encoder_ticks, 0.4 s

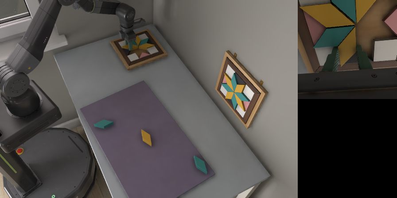R joints -4 60 61 0 58 21, 695 -18 36, 1 0 -100, -29 -96 0, 34. Torso joints 433. Base. Camera -61 -997 1169, 41 44 -80, 73 -68 0
1999,2731,2747,2045,2709,2287,34,433,0,0,2048

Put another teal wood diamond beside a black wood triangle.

1999,2731,2747,2046,2710,2287,49,433,0,0,2048
